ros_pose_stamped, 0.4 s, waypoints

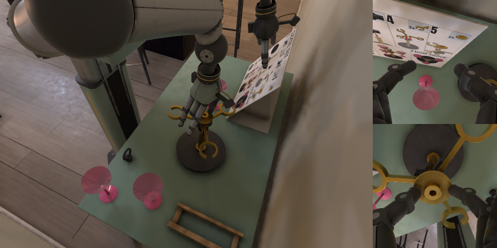R 422 -83 240, 2 -2 -100, -32 -95 1, 35, tips 0 -28 145, 23 89 140, 0 25 147, -23 80 145. L 519 201 303, 30 -2 -95, 21 -97 9, 50, tips 0 35 145, 23 -99 132, 0 -33 146, -23 -102 129. Base. Camera 570 -487 761, -28 53 -80, 88 48 1
right_pose: {position: {x: 0.4225, y: -0.0830, z: 0.2401}, orientation: {x: 0.986, y: -0.163, z: 0.014, w: 0.009}}
right_gripper: {position: 0.0352}
right_thumb: {thumb_x: 0.0000, thumb_y: -0.0276, thumb_z: 0.1447}
right_index: {index_x: 0.0230, index_y: 0.0887, index_z: 0.1403}
right_middle: {middle_x: 0.0000, middle_y: 0.0254, middle_z: 0.1466}
right_ring: {ring_x: -0.0230, ring_y: 0.0796, ring_z: 0.1447}
left_pose: {position: {x: 0.5188, y: 0.2015, z: 0.3026}, orientation: {x: 0.982, y: 0.110, z: 0.150, w: 0.028}}
left_gripper: {position: 0.0500}
left_thumb: {thumb_x: 0.0000, thumb_y: 0.0350, thumb_z: 0.1446}
left_index: {index_x: 0.0230, index_y: -0.0990, index_z: 0.1324}
left_middle: {middle_x: 0.0000, middle_y: -0.0327, middle_z: 0.1464}
left_ring: {ring_x: -0.0230, ring_y: -0.1025, ring_z: 0.1290}
base: {forward: 0.0000, left: 0.0000, turn_left: 0.000}

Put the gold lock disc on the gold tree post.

right_pose: {position: {x: 0.4223, y: -0.0833, z: 0.2329}, orientation: {x: 0.987, y: -0.163, z: 0.014, w: 0.008}}
right_gripper: {position: 0.0204}
right_thumb: {thumb_x: 0.0000, thumb_y: -0.0185, thumb_z: 0.1421}
right_index: {index_x: 0.0230, index_y: 0.0880, index_z: 0.1400}
right_middle: {middle_x: 0.0000, middle_y: 0.0096, middle_z: 0.1419}
right_ring: {ring_x: -0.0230, ring_y: 0.0792, ring_z: 0.1448}
left_pose: {position: {x: 0.5187, y: 0.2017, z: 0.3026}, orientation: {x: 0.982, y: 0.110, z: 0.150, w: 0.027}}
left_gripper: {position: 0.0497}
left_thumb: {thumb_x: 0.0000, thumb_y: 0.0354, thumb_z: 0.1446}
left_index: {index_x: 0.0230, index_y: -0.1030, index_z: 0.1285}
left_middle: {middle_x: 0.0000, middle_y: -0.0329, middle_z: 0.1465}
left_ring: {ring_x: -0.0230, ring_y: -0.1018, ring_z: 0.1294}
base: {forward: -0.0001, left: -0.0001, turn_left: 0.000}
